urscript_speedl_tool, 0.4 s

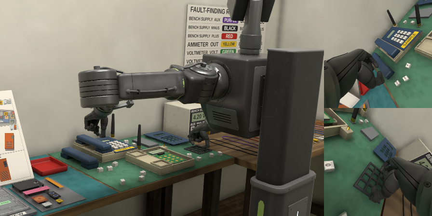R 173 513 1679, 0 100 0, -70 0 72, 30, tips 13 10 91, 13 69 92, 6 37 63, -8 34 56, -18 33 50. L -194 410 1401, 0 100 1, 56 1 -83, 5, tips 15 -27 90, 15 -52 92, 5 -37 63, -9 -34 56, -18 -33 51. Base. Camera 526, 1 21 98, 100 -5 0

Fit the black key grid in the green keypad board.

speedl(in_tool([0.000, 0.001, 0.025, 0.00, 0.00, 0.00]), a=5) # right
rq_move(158) # right
set_thumb([0.000, 0.000, 0.000]) # right
set_index([0.000, 0.000, 0.000]) # right
set_middle([0.000, 0.000, 0.000]) # right
set_ring([0.000, 0.000, 0.000]) # right
set_little([0.000, 0.000, 0.000]) # right
speedl(in_tool([0.000, 0.000, 0.000, 0.00, 0.00, 0.00]), a=5) # left
rq_move(239) # left
set_thumb([0.000, 0.000, 0.000]) # left
set_index([0.000, 0.000, 0.000]) # left
set_middle([0.000, 0.000, 0.000]) # left
set_ring([0.000, 0.000, 0.000]) # left
set_little([0.000, 0.000, 0.000]) # left
set_base([0.000, 0.000, 0.000])
